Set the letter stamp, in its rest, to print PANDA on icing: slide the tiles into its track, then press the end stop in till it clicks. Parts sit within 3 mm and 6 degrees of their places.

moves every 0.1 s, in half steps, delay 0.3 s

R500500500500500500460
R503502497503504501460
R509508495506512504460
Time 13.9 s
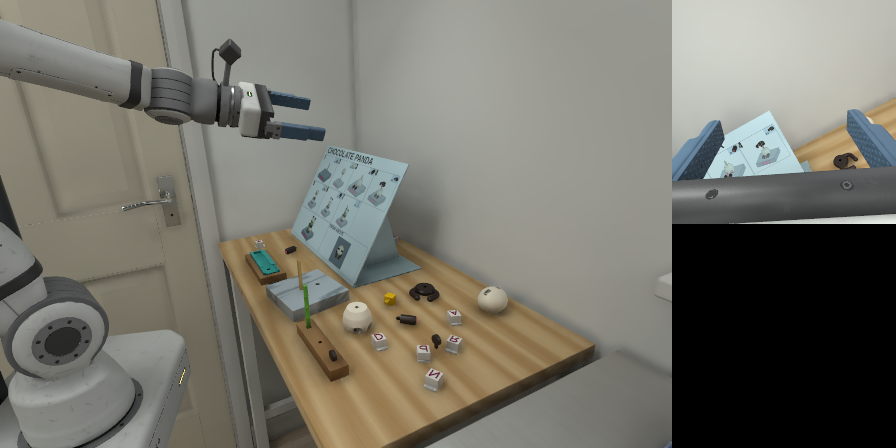C520 R490512426592521533524538410110e371480343

R519518489509526507460
R529528481515540512460
R536538475519550517460
R537542472519556519460
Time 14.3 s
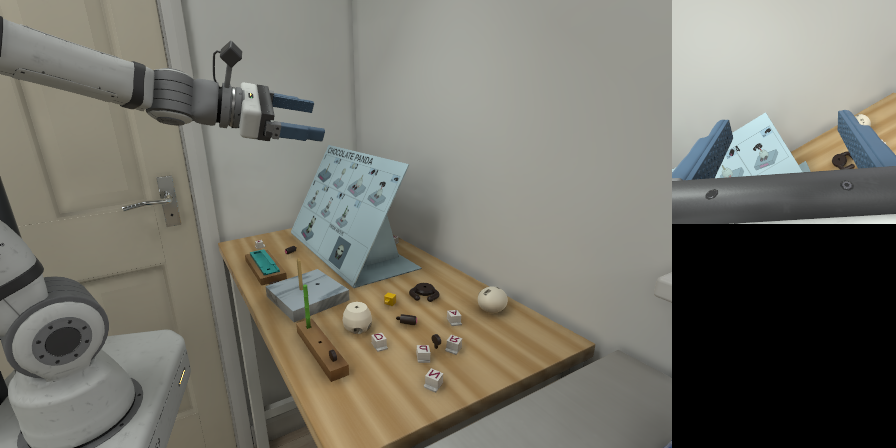C520 R492514424594522525514542410085e374478345

R536542470521560518500
R533542474521562516500
R531542472521560516500
R529542475521560516500
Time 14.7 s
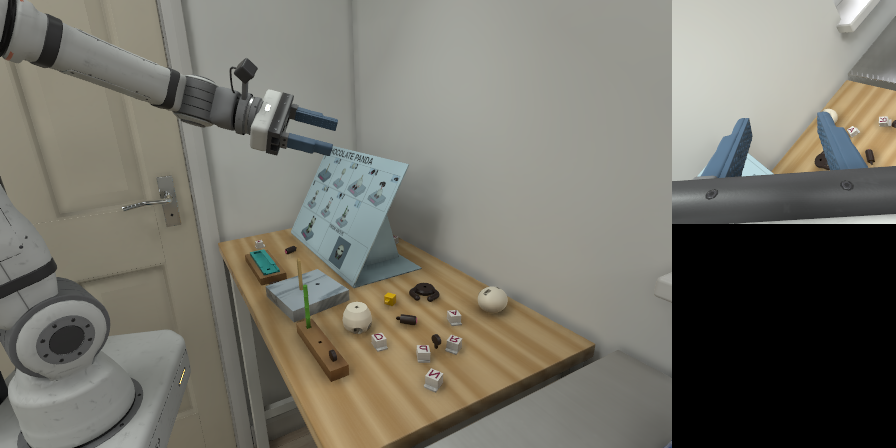C520 R499522419594533492474554420049e387474357

R529542473520562514500
R526542476520562514500
R526542476521560512500
R524542479523560511500
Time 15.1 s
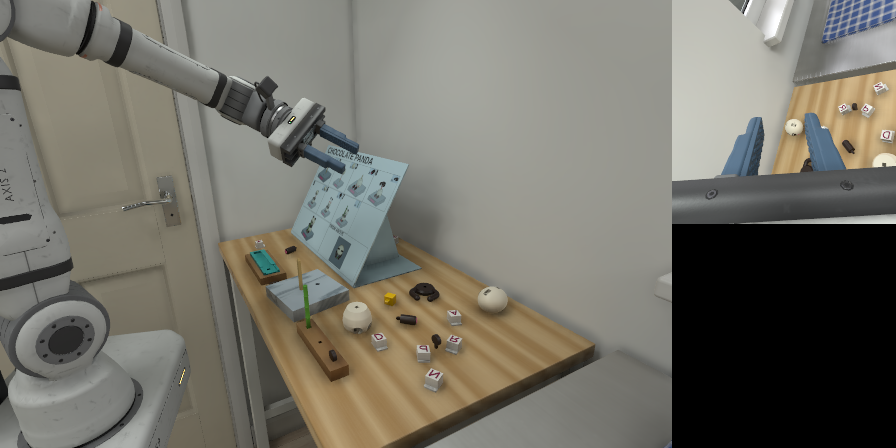C520 R506531413578547459437559449036e401474373

R525542481523560511500
R524542483522560509500
R521542482522560507500
R522542484524560507500
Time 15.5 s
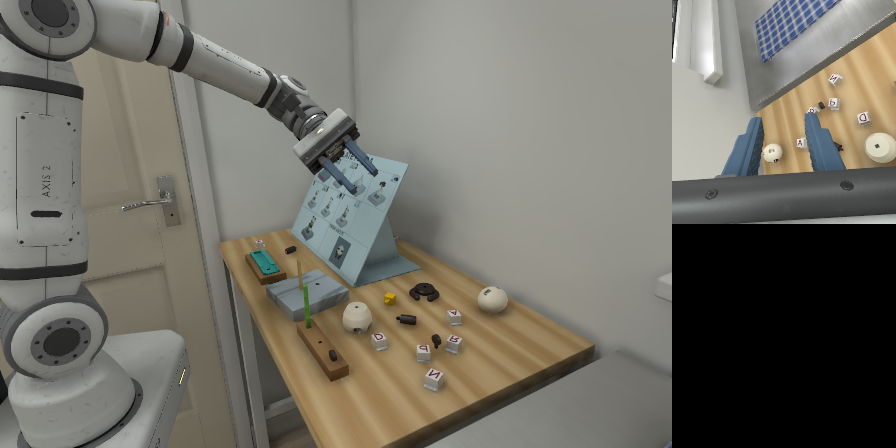C520 R511540409550562439419557491036e416477385

R523540486524562507500
R523540488524562507500
R524540489523560505500
R525540491523560505500
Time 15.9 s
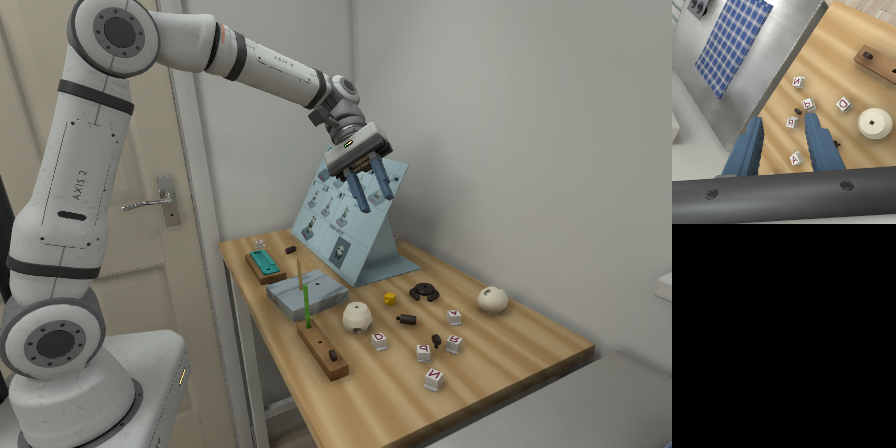C520 R516549406517575436422550537036e431483392

R525540491523560505500
R525540493522560503500
R525540493522562503500
R526538495522562503500
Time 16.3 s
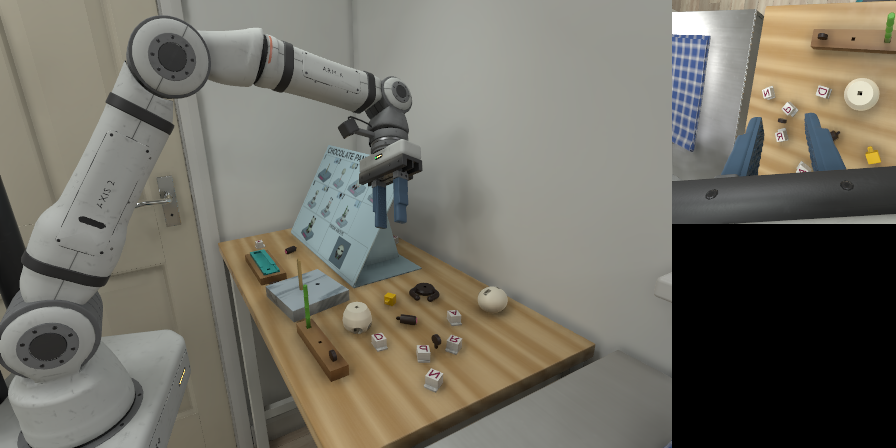C520 R521558404488585448446538575036e447491393

R528538496522562501500
R531536498522562501500
R531536498520562503500
R531536498520562503500
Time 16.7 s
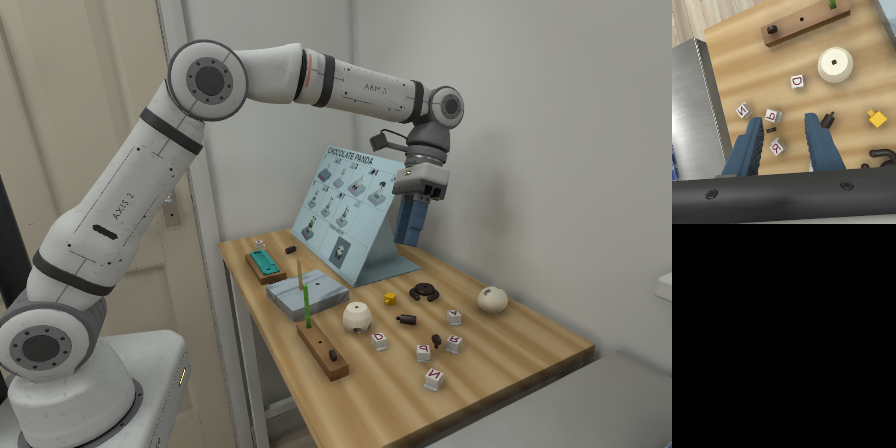C520 R527566403468591473485523596036e459498389

R532536499520562503500
R534534499520562503500
R534534501518562504500
R534532501518562504500
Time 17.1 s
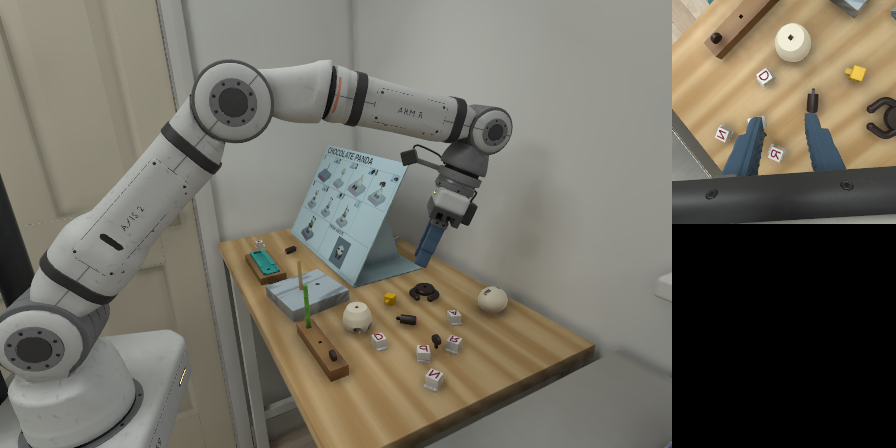C520 R533573403460592504530509595036e467504382

R532530501518562504500
R534530501517562507500
R535528503517562507500
R533528503517564507500
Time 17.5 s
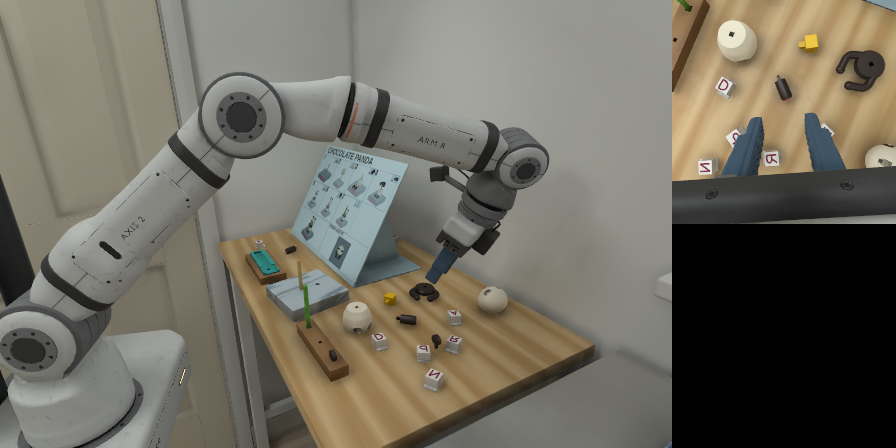C520 R541580403465588533569499573036e471507375

R527524503517562507500
R523522505516556509500
R518518504513546506500
R511512502508532506500
